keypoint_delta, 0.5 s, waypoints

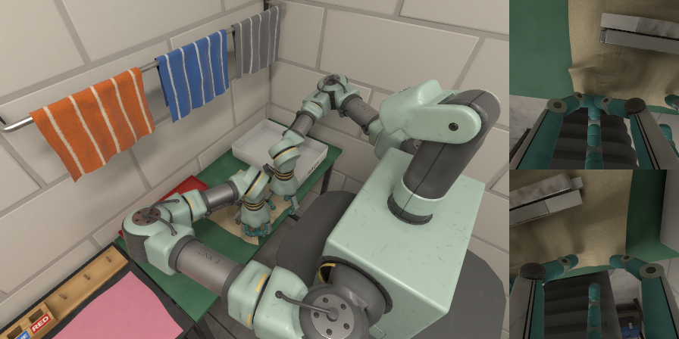R 79 775 576, 3 100 -4, 99 -2 14, 52, tips 0 -35 147, 29 17 147, -29 17 147. L -12 775 470, 4 100 -2, 0 2 100, 0, tips 0 8 143, 6 -3 143, -4 -2 143. Base. Camera 1625, -2 72 70, 100 3 0

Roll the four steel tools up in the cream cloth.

R506503494492501498508501504t500496500i504503500m496503500 L500500500500501533500499467t500477483i470517471m529517471 B500500500
